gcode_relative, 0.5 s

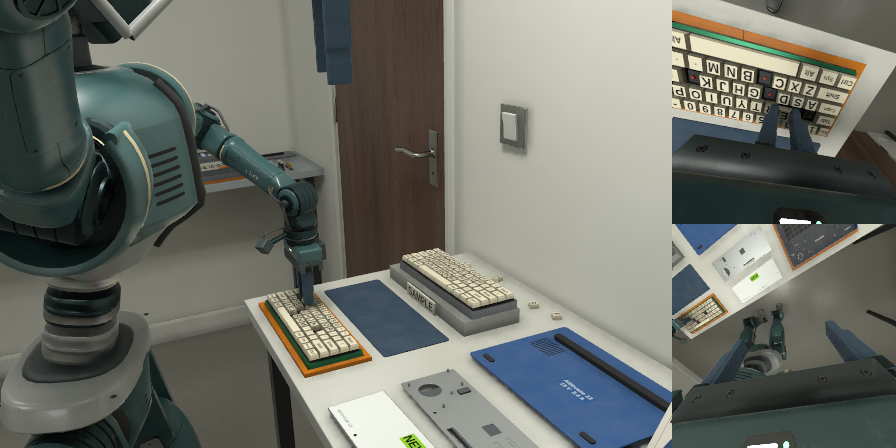R 330 -254 552, 0 0 -100, 0 -100 0, 110. L 300 345 44, 0 0 -100, -27 96 0, 17. Base. Camera 276 -852 599, 8 94 -32, 99 -10 -6

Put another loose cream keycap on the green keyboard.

T2 G91 G1 X0.2 Y-0.1 Z-0.8 A0.0 B0.0 C0.5 S31.8
